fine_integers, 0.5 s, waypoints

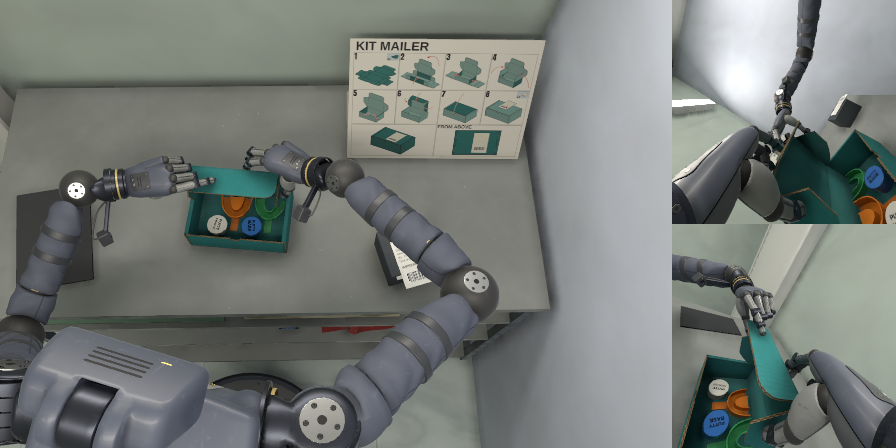R 570 -54 176, 6 39 -92, 48 80 37, 77, tips 15 1 124, 23 93 125, 7 92 125, -10 40 66, -21 39 59. L 538 87 192, 44 -61 -66, 9 76 -64, 52, tips 14 -1 124, 15 -92 125, 7 -44 74, -9 -40 66, -22 -39 60. Base. Camera 40 -238 1314, 36 2 -93, 9 -100 1
56973,-5410,17570,-7639,-29400,-6160,7675,1453,58,12439,2340,9253,12498,670,9213,12510,-958,3996,6553,-2147,3943,5941,53824,8658,19226,-1050,25040,-9495,5171,1439,-113,12410,1501,-9203,12538,662,-4364,7427,-949,-4032,6578,-2166,-3935,5984,0,0,0

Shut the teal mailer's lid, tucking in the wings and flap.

52241,-6062,13327,-4508,-30999,-8899,7560,1479,153,12454,2376,9208,12507,667,9225,12511,-959,3996,6557,-2132,3944,5950,48056,9016,13352,2460,23076,-7700,5158,1540,-113,12510,1503,-9206,12536,562,-4364,7427,-951,-4015,6524,-2153,-3944,5985,2,4,3
